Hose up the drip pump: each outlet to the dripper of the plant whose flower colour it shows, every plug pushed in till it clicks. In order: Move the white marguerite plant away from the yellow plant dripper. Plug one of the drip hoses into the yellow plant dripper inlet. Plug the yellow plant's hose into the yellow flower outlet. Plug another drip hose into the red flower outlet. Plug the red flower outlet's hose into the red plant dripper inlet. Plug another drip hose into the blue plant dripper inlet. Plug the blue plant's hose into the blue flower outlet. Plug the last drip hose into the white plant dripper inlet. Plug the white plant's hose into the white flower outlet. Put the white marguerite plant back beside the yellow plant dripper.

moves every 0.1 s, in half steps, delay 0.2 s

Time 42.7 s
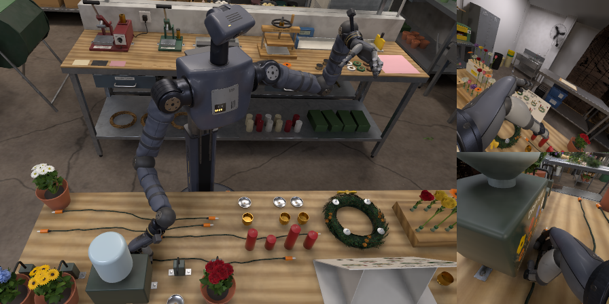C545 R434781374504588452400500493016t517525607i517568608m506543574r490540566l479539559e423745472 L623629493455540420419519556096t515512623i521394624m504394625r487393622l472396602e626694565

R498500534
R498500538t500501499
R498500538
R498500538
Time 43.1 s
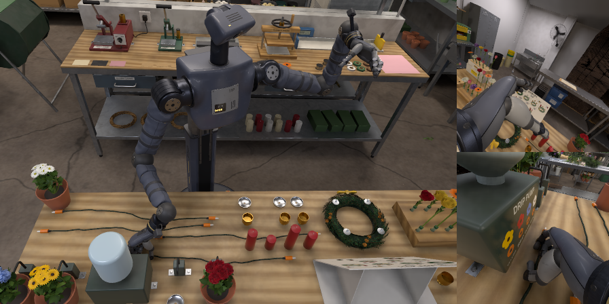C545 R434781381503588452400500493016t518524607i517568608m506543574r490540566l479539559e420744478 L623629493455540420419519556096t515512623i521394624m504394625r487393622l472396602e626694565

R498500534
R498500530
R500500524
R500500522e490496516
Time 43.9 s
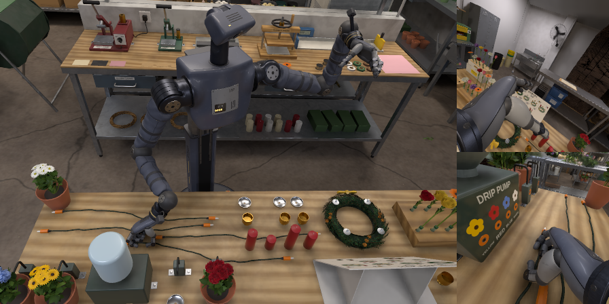C545 R433781393503588452400500493016t518525606i517568608m506543574r490540566l479539559e417744488 L623629493455540420419520556096t515512623i521394624m504394625r487393622l472396602e626694565

R498466492
R494458494
R490458498
R490464500e486492492
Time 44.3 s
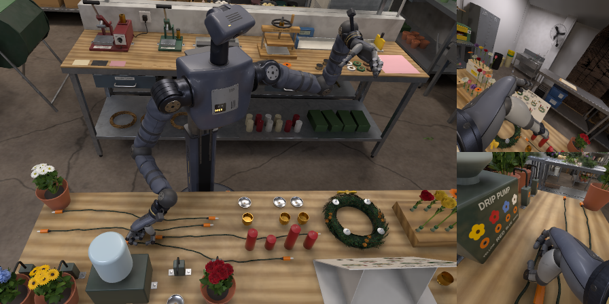C545 R433774392503588452400500493016t518525606i517569608m506543574r490540566l479539559e417744486 L623629493455540420419519556096t515512623i521394624m504394625r487393622l472396602e626694565

R492470500
R494478500
R496488500
hold
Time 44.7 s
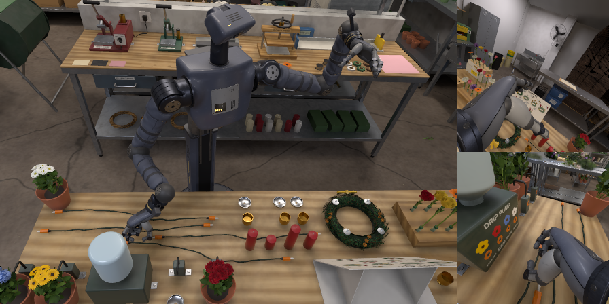C545 R431768392503588452400500493016t518525606i517569608m506543574r490540566l479539559e415742485 L623629493455540420419520556096t515512623i521394624m504394625r487393622l472396602e626694565

hold
hold
hold
R500500500500506498500
R498500502500512498500
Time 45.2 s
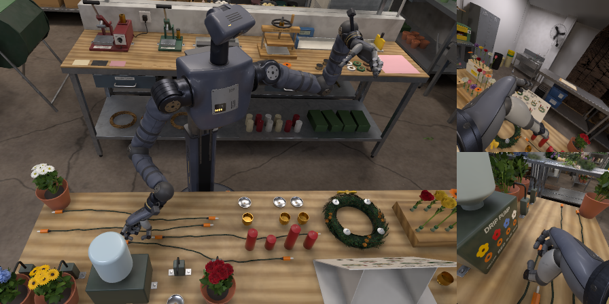C545 R431767392503588452400500493016t518525606i517569608m506543574r490540566l479539559e414742485 L623629493455540420419520556096t515512623i521394624m504394625r487393622l472396602e626694565

R498500502500518500500
R496502502500522500500
R496502502500528500500
R494500504500532500500
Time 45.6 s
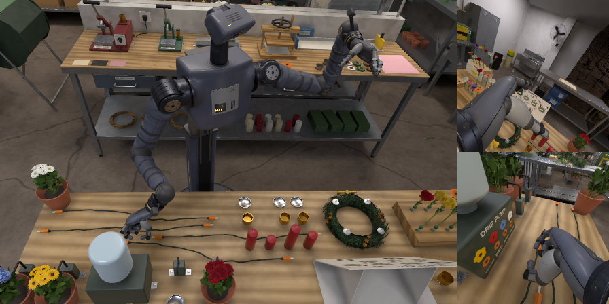C545 R430768392497588452400501507016t518525606i517569608m506543574r490540566l479539559e419744483 L623629493455540420419520556096t515512623i521394624m504394625r487393622l472396602e626694565

R494502504500536500500e556518480
R494502504500538502500e578522485
R494502504500538500500e582520485
R494502504500538500500
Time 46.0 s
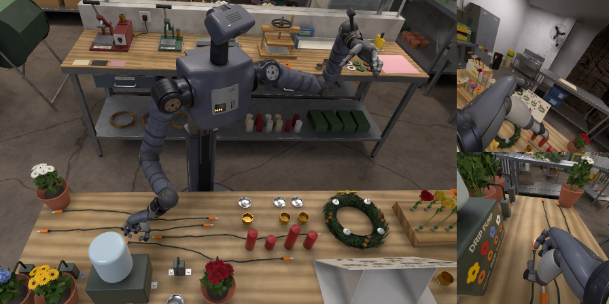C545 R428768393486588454405500531016t518525606i517569608m506543574r490540566l479539559e431748479 L623629493455540420419520556096t515512623i521394624m504394625r487393622l472396602e626694565

R494502504500538500500e556504472
R492500504500538500500e572504475
R492502504500540500500e584502475
R494502504500540502500e582496471
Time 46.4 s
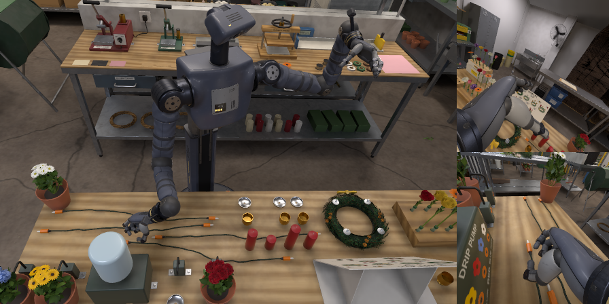C545 R426768394472588461419501559016t518525606i517569608m506543574r490540566l479539559e446750474 L623629493455540420419520556096t515512623i521394624m504394625r487393622l472396602e626694565

R496500504500538502500e576490469
R494500504500536500500e568484464
R492502502500536500500e558482464
R492502502500534500500e548480464
